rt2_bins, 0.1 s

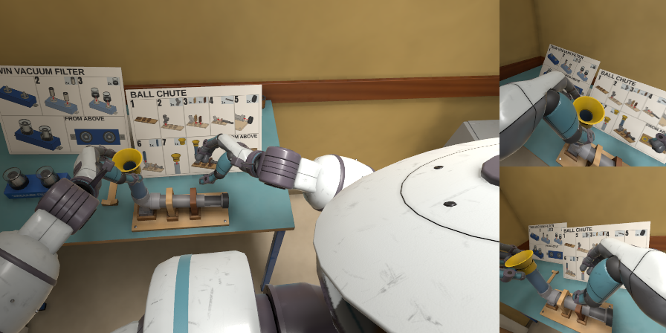R 504 190 1037, 1 68 -73, 100 4 5, 52, tips 22 22 153, 30 94 155, 6 94 154. L 505 390 1066, 43 -50 -75, -78 -63 -2, 49, tips 21 -10 153, 21 -105 155, 9 -54 93. Base. Camera -41 171 1803, 57 -11 -81, -12 -99 5

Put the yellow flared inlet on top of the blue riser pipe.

0 128 128 128 128 128 128 142 128 128 128 128 128 128 128 128 128 124 133 135 128 128 128 140 128 131 128 128 125 128 128 128 128 128 128 128
